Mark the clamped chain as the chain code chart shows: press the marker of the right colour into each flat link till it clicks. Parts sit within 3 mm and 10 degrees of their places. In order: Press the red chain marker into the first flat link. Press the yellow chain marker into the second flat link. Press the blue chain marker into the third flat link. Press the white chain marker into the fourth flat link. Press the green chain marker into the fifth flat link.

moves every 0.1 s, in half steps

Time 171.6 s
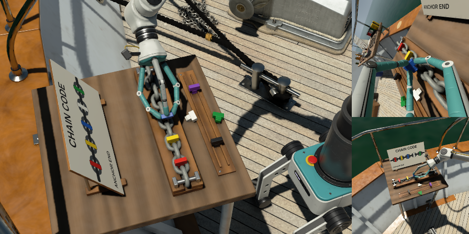C552 R492754451523550416485587548018t500488696i515507698m483508698e535690575

R500510497493488523500
R500516500493488523500
R501520504
R501518507
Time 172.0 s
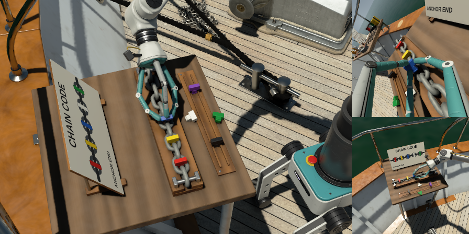C552 R492756451523549416474586544018t500488696i515507698m484508698e535693576

R500518510
R500516513
R497510515
R498508517
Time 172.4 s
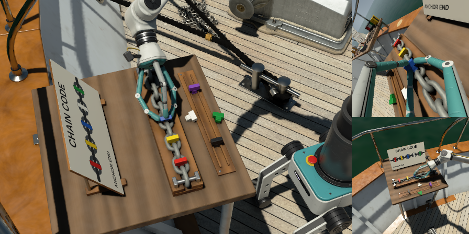C552 R491759453523549416473586543018t500488696i516506698m484508698e536694576

R499508518
R499516518t499513495i464490484m537485482
R498524520
R498532520
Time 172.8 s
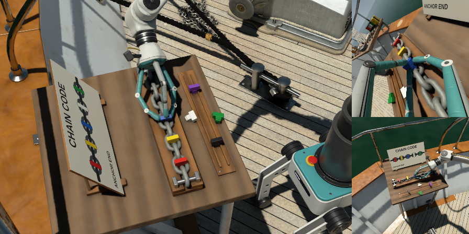C552 R491760453523549416473586542019t500484697i517503698m485505698e536695577

R496540521i463493484m535488483
R498544520t500522492i468488486m531487486
R499546518
hold
